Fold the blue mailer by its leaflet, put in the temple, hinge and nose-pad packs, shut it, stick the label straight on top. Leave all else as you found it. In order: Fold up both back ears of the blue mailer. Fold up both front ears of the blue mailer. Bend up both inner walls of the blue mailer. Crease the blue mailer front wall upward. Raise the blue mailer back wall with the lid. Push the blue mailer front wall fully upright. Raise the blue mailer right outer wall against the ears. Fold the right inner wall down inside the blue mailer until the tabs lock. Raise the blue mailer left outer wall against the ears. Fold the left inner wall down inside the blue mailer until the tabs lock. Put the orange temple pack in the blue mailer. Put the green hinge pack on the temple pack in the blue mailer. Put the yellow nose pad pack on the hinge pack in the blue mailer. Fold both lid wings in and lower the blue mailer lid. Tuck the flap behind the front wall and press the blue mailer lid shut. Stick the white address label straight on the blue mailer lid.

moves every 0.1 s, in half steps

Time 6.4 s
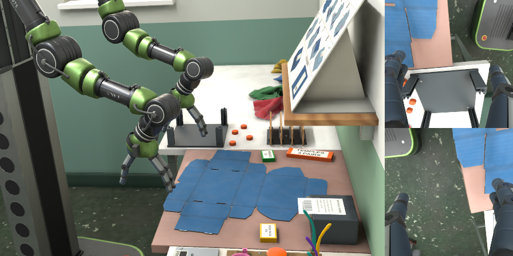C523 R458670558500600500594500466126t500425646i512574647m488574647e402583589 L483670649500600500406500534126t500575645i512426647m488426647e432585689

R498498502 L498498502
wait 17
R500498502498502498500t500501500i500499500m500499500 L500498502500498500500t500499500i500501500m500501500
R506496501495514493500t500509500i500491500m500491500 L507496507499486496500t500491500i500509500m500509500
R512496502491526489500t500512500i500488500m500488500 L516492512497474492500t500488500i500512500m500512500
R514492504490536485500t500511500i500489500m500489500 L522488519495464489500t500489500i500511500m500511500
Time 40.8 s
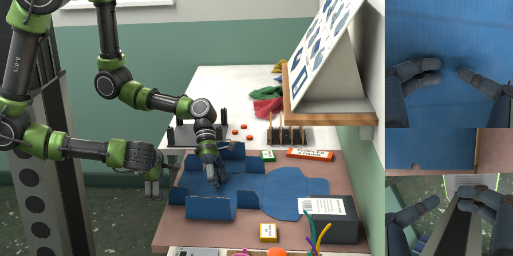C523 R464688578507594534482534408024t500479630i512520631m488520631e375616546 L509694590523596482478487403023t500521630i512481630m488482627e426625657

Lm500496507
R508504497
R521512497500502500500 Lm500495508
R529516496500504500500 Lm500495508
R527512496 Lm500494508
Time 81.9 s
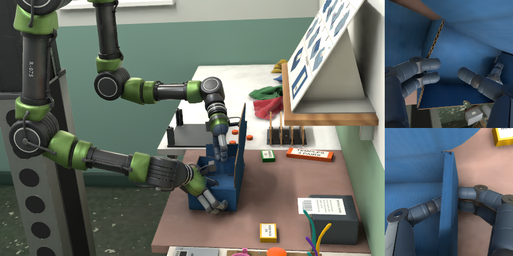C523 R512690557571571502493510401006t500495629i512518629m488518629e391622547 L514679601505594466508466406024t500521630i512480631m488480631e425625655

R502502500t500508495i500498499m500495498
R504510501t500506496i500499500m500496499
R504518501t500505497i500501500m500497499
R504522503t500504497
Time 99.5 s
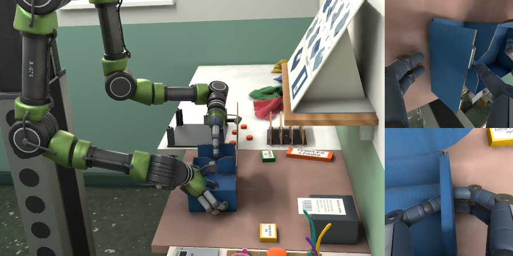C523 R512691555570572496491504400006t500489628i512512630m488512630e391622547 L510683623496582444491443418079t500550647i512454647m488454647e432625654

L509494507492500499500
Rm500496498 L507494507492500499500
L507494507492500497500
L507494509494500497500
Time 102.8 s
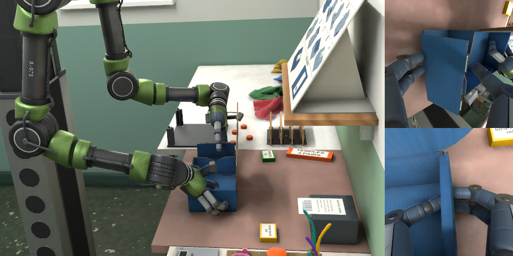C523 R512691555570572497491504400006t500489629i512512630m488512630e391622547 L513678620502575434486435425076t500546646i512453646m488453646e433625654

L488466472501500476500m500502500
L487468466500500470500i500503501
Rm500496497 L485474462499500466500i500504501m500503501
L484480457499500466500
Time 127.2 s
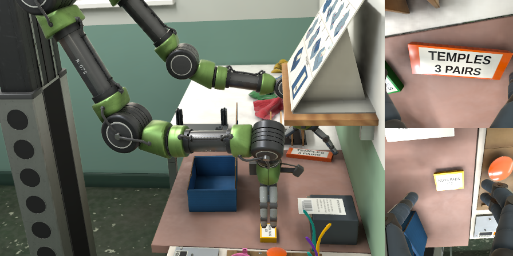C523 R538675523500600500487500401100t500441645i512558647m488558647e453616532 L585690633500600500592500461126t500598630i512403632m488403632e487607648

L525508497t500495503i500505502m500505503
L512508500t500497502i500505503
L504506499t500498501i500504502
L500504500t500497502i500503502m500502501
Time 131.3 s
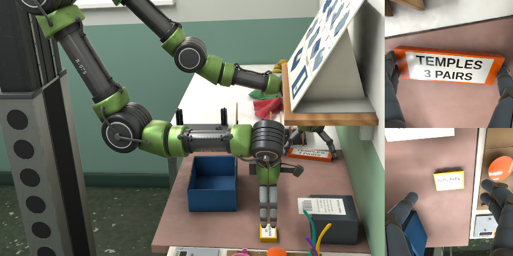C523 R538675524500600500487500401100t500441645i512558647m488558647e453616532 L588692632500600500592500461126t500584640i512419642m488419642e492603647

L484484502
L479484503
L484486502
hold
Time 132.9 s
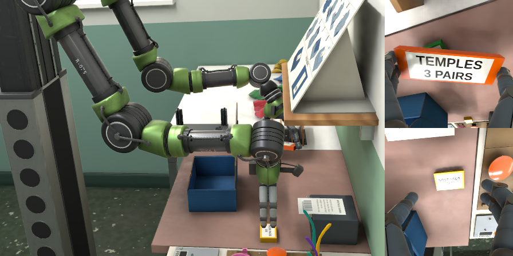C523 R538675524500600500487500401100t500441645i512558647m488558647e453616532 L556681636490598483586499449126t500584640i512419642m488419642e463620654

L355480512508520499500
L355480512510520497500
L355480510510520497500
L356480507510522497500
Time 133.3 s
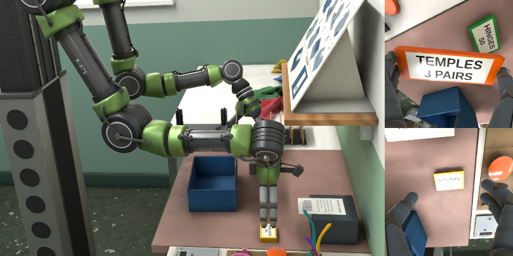C523 R538675524500600500487500401100t500441645i512558647m488558647e453616532 L533678638491599489579501439126t500584640i512419642m488419642e440625654

L356478503508522497500
L357476495506524497500
L363472481503528494500
L372468462499532494500
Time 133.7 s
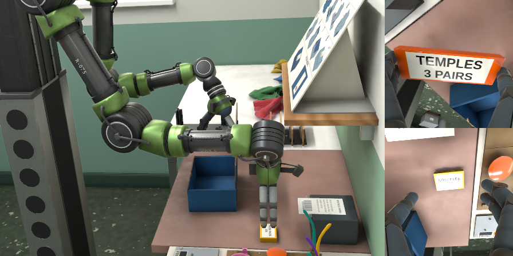C523 R538675524500600500487500401100t500441645i512558647m488558647e453616532 L509674637493600494570501428126t500584640i512419642m488419642e417624654

L397468429495538491500
L425468401493542491500
L454474377493546489500
L472480367493548489500
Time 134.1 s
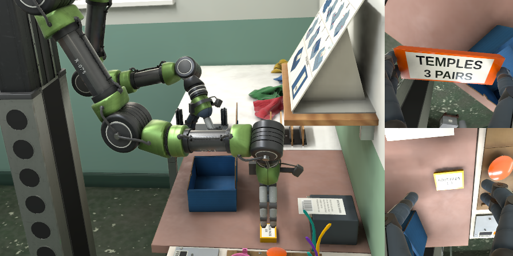C523 R538675523500600500487500401100t500441645i512558647m488558647e453616532 L497669620497600493550495414126t500584640i512419642m488419642e406622659

L485486361495548489500
L491488357497548492500
L495490358499548492500
L499492363501550492500
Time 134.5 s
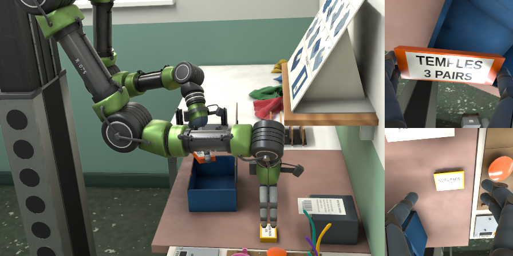C523 R538675524500600500487500401100t500441645i512558647m488558647e453616532 L496667597500600493524493403126t500584640i512419642m488419642e416624662

L505496377505550493500
L512506401507548495500
L520534440510542499500
L521568477510534503500
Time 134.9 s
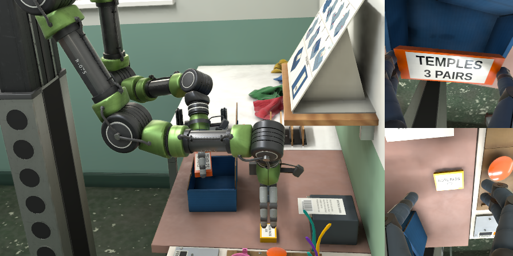C523 R538675523500600500487500401100t500441645i512558647m488558647e453616532 L498670582501600498497498400126t500584640i512419642m488419642e430625655

L516602498508522503500
L508616503
L501598504
L499566504
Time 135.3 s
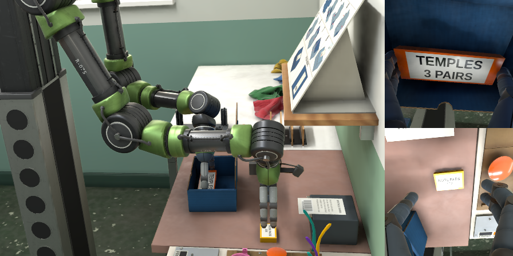C523 R538675523500600500487500401100t500441645i512558647m488558647e453616532 L500688582500600500490500401126t500584640i512419642m488419642e433625653

L500536502
L498520502
L498510500
hold
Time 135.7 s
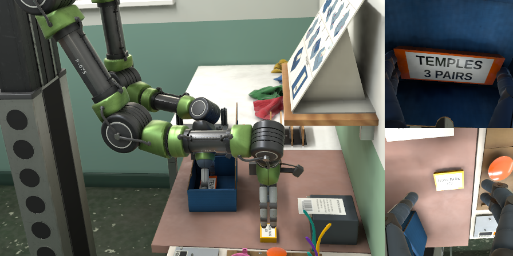C523 R538675523500600500487500401100t500441645i512558647m488558647e453616532 L500691582500600500490500400126t500584640i512419642m488419642e433625652

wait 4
L500500502
hold
hold
Lt500494503i500506503m500507503
Lt500498501i500502501m500502501
Lt500501499i500499499m500499499
Lt500502498i500498498m500498498
L500500500i500498498m500498498
Lt500501499i500498499m500498499
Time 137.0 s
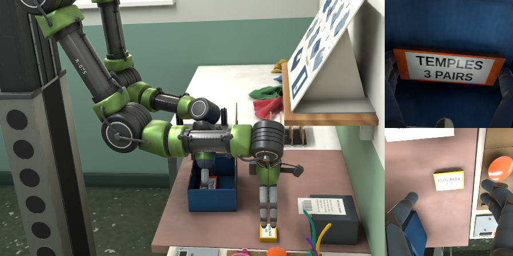C523 R538675523500600500487500401100t500441645i512558647m488558647e453616532 L500692582500600500490500400126t500586638i512417640m488417640e434625652

hold
L498498502t500501500i500497499m500497499
L498494502i500498499m500498499
L498486502
L498478502
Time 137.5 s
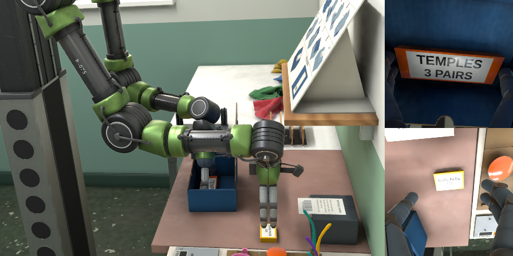C523 R538675523500600500487500401100t500441645i512558647m488558647e453616532 L500690582500600500490500400126t500588638i512414639m488414639e433625652

L498468502
L498458502
L498438500
L500420502
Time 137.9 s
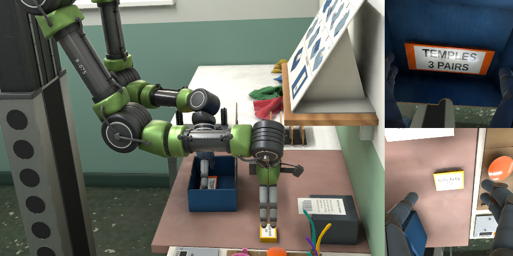C523 R538675523500600500487500401100t500441645i512558647m488558647e453616532 L500683582500600500490500400126t500588638i512414639m488414639e433625653

L499408508
L500410516
L500436514
L499466510
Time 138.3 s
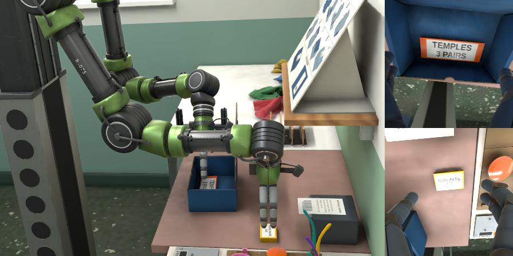C523 R538675523500600500487500401100t500441645i512558647m488558647e453616532 L500670584500600500490500400126t500588638i512414639m488413639e433625653

hold
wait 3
Lt500498501i500502501m500502501
Lt500494504i500506504m500506504
Lt500490506i500510506m500510506
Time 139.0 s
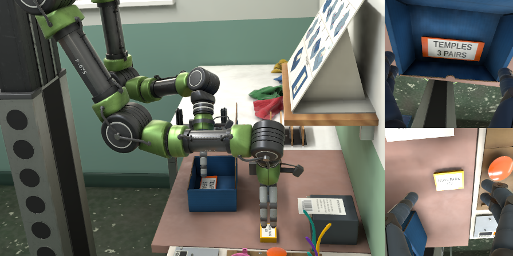C523 R538675523500600500487500401100t500441645i512558647m488558647e453616532 L500669584500600500490500400126t500586639i512415640m488415640e433625653

Lt500490506i500511506m500511506
hold
Lt500496503
Li500502501m500502501
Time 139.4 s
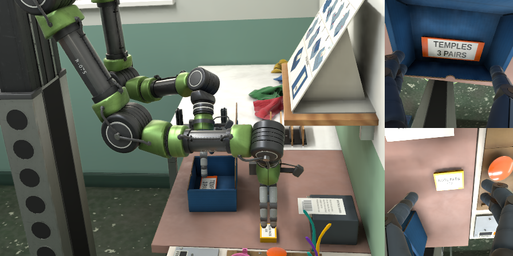C523 R538675523500600500487500401100t500441645i512558647m488558647e453616532 L500669584500600500490500400126t500576645i512425646m488425646e433625653

Lt500499501
L497498508t500495500i500506501m500506501
L492498543t500488500i500513501m500513501
L489496583498498498500i500513500m500512500
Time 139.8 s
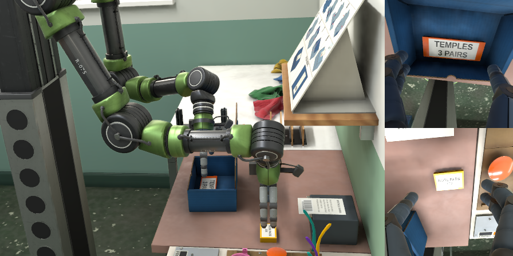C523 R538675523500600500487500401100t500441645i512558647m488558647e453616532 L500669586500600500490500400121t500570646i512432647m488432647e432625654

L492496614t500489499i500510499m500510499
L501496627498498498500t500497500i500501500m500501500
L515498629498498498500t500486501i500510501m500510501
L527500627t500497500i500503500m500503500
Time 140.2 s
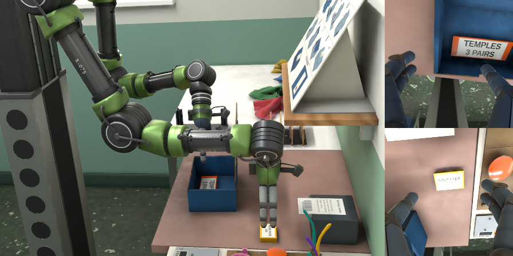C523 R538675524500600500487500401100t500441645i512558647m488558647e453616532 L500668606502600498491499400102t500560646i512441647m488441647e422625658

L542502621500498500500t500489501i500510501m500510501
L552506618502498500500t500504499i500497499m500497499
L565510612502496500500
L574514607t500506499
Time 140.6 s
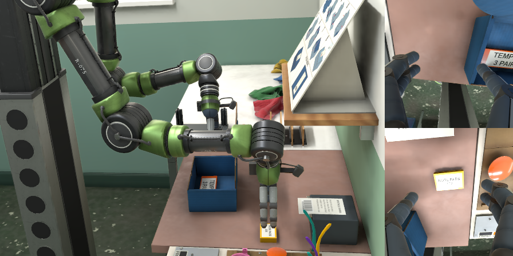C523 R538675523500600500487500401100t500441645i512558647m488558647e453616532 L508669625501600498493498400094t500556646i512445647m488444647e423625655

L586516597
L593518585502498500500
L605518559502498500500
L613516530502496502500
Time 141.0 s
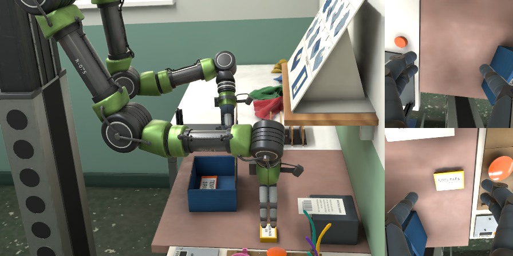C523 R538675524500600500487500401100t500441645i512558647m488558647e453616532 L523673640501600498494498400099t500559646i512443646m488442646e438625654

L616512490
L614510461502496500500
L613506457
L607504470504498501500
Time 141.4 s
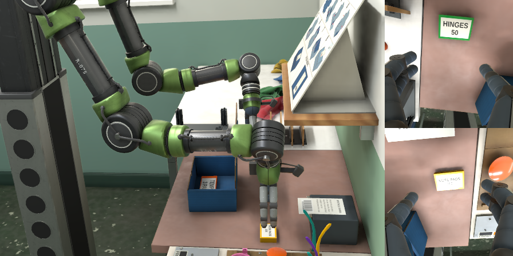C523 R538675524500600500487500401100t500441645i512558647m488558647e453616532 L543675637500600499496499400099t500559646i512443646m488442646e457622654

L579500487
hold
hold
hold
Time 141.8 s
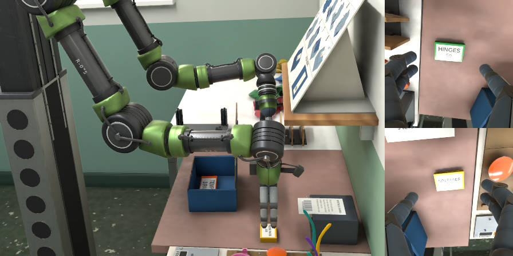C523 R538675524500600500487500401100t500441645i512558647m488558647e453616532 L553675635499600500497500400099t500559646i512443646m488442646e467618653

hold
hold
hold
L498524500t500496500i500505500m500505500
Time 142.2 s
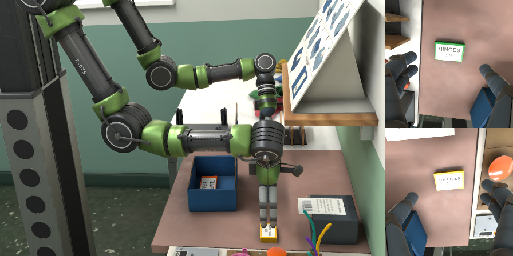C523 R538675524500600500487500401100t500441645i512558647m488558647e453616532 L553675635499600500497500400099t500559646i512443646m488442646e467618653

L498546500t500495500i500506500
L496562499t500495500m500506500
L496562499t500495500i500506500m500506500
L498556500t500495500i500506500m500506500
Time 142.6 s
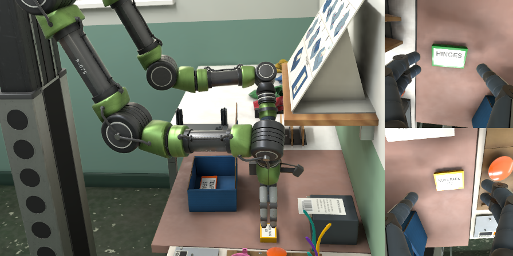C523 R538675524500600500487500401100t500441645i512558647m488558647e453616532 L553684635499600500497500400088t500553645i512449646m488448646e468618653

L498546500t500495500i500506500m500506500
L498532500t500495500i500506500m500506500
L498520502t500495500i500506500m500505500
Lt500495500i500505500m500505500
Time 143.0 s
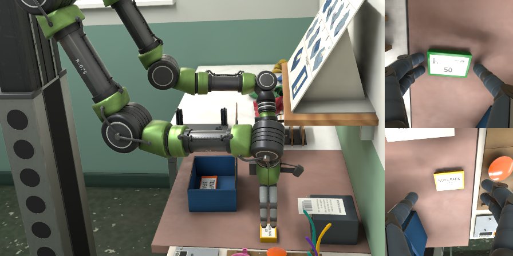C523 R538675524500600500487500401100t500441645i512558647m488558647e453616532 L553691635499600500497500400075t500548645i512456646m488455646e469618653

Lt500495500i500505500m500505500
L498500500t500495500i500505500m500505500
Lt500495500i500505500m500505500
Lt500495500i500505500m500505500
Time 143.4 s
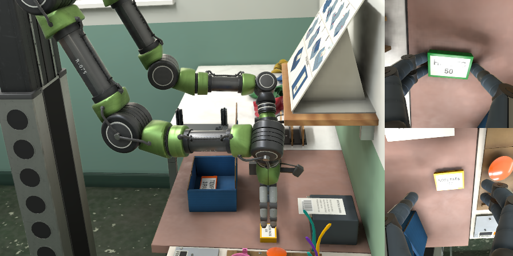C523 R538675524500600500487500401100t500441645i512558647m488558647e453616532 L553691635499600500497500400064t500542645i512461646m488460646e469618653

Lt500499500i500500501m500505500
Lt500498500i500501500m500501500
L498498500t500494500i500504500m500503500
L498490502t500490498i500507499m500506499
L498476502t500489498i500508499m500507499
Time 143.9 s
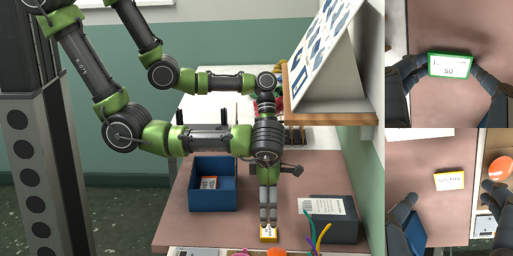C523 R538675524500600500487500401100t500441645i512558647m488558647e453616532 L553690635499600500497500400061t500540645i512462647m488462646e469618653

L498448502t500489499i500509499m500509499
L498426500t500490499
L498436500i500510499
L498462500
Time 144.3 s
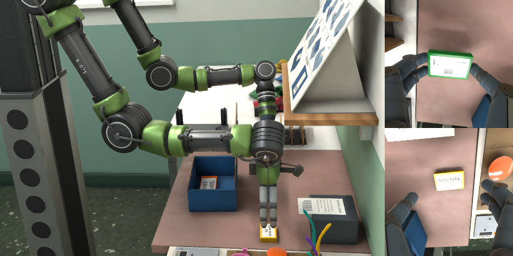C523 R538675524500600500487500401100t500441645i512558647m488558647e453616532 L553681635500600500497500400061t500540645i512462647m488462646e467618653

L498486500
hold
hold
hold
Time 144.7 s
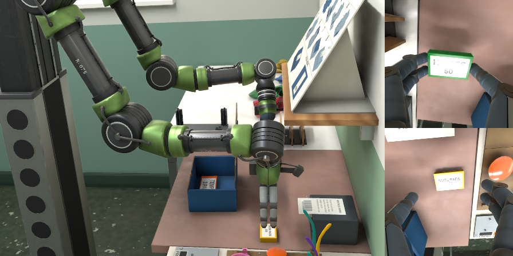C523 R538675524500600500487500401100t500441645i512558647m488558647e453616532 L553680635499600500497500400061t500540645i512462647m488462646e467618653

L456484508498502498500
L413472518499502496500
L379466530499502496500
L370464535499502496500
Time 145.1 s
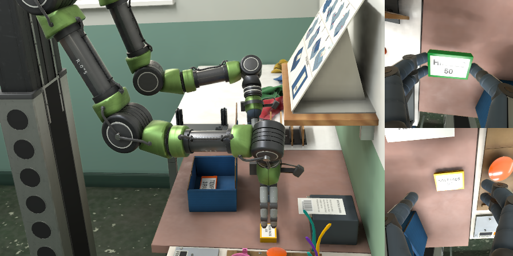C523 R538675524500600500487500401100t500441645i512558647m488558647e453616532 L540676638502600499496499400061t500540645i512462647m488462646e456622654

L368466522498504498500
L371466500
L382468464500504500500
L394468431502504500500
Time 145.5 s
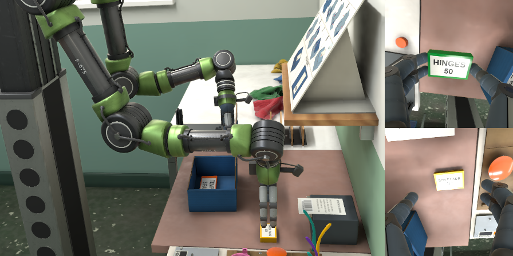C523 R538675524500600500487500401100t500441645i512558647m488558647e453616532 L519670637503600499494499400061t500540645i512462647m488462646e435625654

L408472405502504500500
L416478390500504500500
L425486383
L432492380498502500500
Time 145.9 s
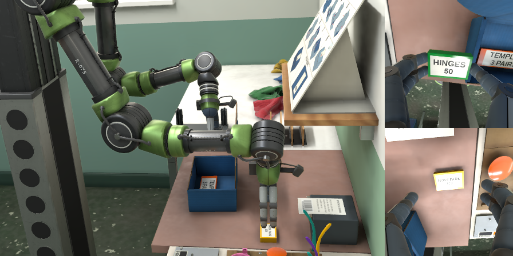C523 R538675523500600500487500401100t500441645i512558647m488558647e453616532 L505667619503600500492500400061t500540645i512462647m488462646e423625655

L440498375
L451506372
L471522373499502504500
L492544382
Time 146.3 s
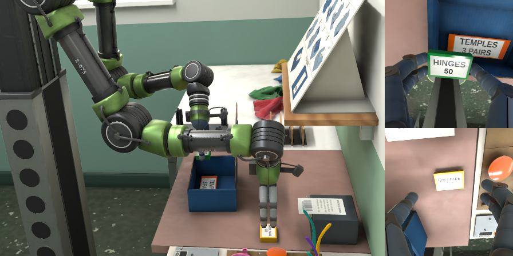C523 R538675524500600500487500401100t500441645i512558647m488558647e453616532 L498669598502600500491501400061t500540645i512462647m488462646e423625658

L510576409499502506500
L517598438
L515590468
L508564487
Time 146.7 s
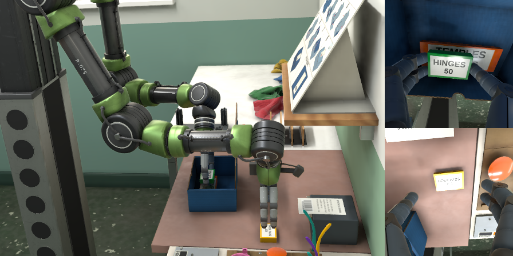C523 R538675523500600500487500401100t500441645i512558647m488558647e453616532 L501683587500600501490501401061t500540645i512462647m488462646e431625654

L503536496
L500520500
hold
hold
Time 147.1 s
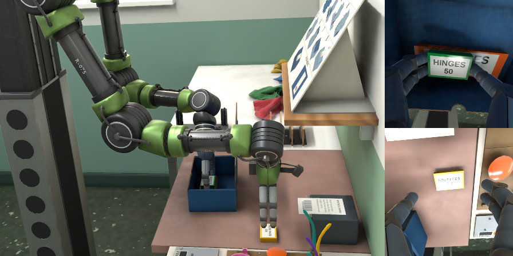C523 R538675523500600500487500401100t500441645i512558647m488558647e453616532 L501687587500600500490500400061t500540645i512462647m488462646e431625654

hold
Lt500493499i500507499m500507499
Lt500498500i500502500m500502500
Lt500501500i500499500m500499500
Lt500502500i500498500m500498500
Lt500503500i500496500m500496500
hold
Li500497500m500497500
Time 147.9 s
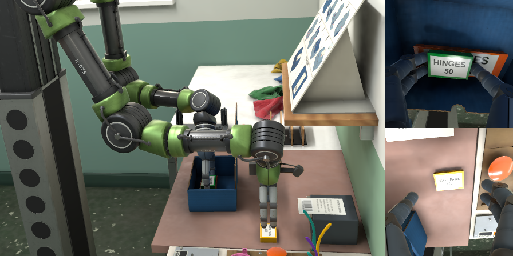C523 R538675523500600500487500401100t500441645i512558647m488558647e453616532 L501687587500600500490500400067t500543645i512459646m488459646e432625654

Li500497500m500497500
hold
hold
L500496502m500498500
